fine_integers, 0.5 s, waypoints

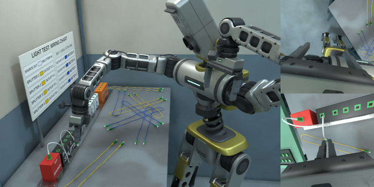R 563 -203 130, 21 3 -98, -56 -82 -14, 8. L 158 176 387, 8 -5 -100, -1 -100 5, 110. Base. Camera 792 742 726, -46 -80 -39, -86 51 -3
56347,-20263,13043,-28960,9132,-2904,833,15832,17581,38697,30887,-85,1289,11000,0,0,0

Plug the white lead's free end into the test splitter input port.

62917,-23824,12283,-30144,10287,-9058,33,15848,17603,38686,30881,-78,1284,11000,5,0,3
